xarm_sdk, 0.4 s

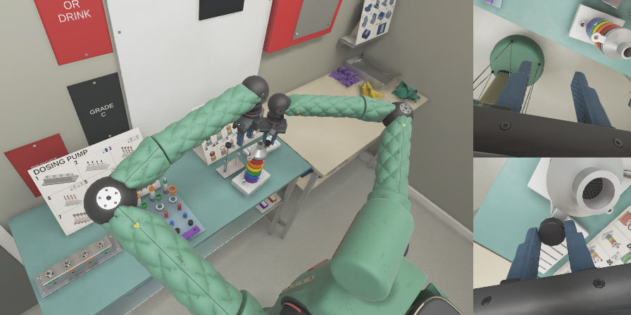R 658 -316 249, 0 0 -100, 62 79 0, 28. L 610 -100 428, 0 0 -100, 19 -98 0, 46. Base. Camera 130 460 1152, 44 -49 -75, -64 -76 12
right.set_servo_cartesian([657.6, -316.1, 249.3, -179.9, -0.1, 141.8])
right.set_gripper_position(216)
left.set_servo_cartesian([610.1, -99.5, 427.9, 179.8, -0.1, 11.2])
left.set_gripper_position(356)
base.move(0.0, 0.0, 0.0)

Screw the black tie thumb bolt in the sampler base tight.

right.set_servo_cartesian([657.9, -316.1, 248.7, -180.1, 0.0, 91.5])
right.set_gripper_position(146)
left.set_servo_cartesian([610.4, -99.7, 427.7, 179.8, -0.1, 11.2])
